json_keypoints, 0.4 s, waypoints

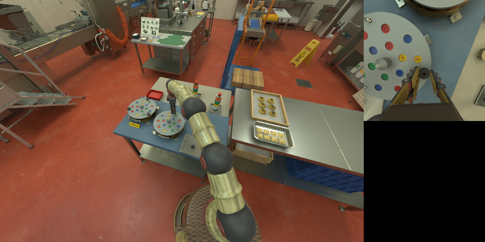R 811 246 951, 0 -1 -100, 100 -5 0, 30. Camera 58 193 1764, 61 -2 -79, -2 -100 0
{"arm": {"points": [810.5, 246.7, 1070.6, 786.2, 247.1, 950.5, 835.8, 244.8, 950.7]}}

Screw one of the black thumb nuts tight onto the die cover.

{"arm": {"points": [809.1, 247.2, 1070.6, 798.7, 262.9, 950.4, 822.2, 230.9, 950.7]}}
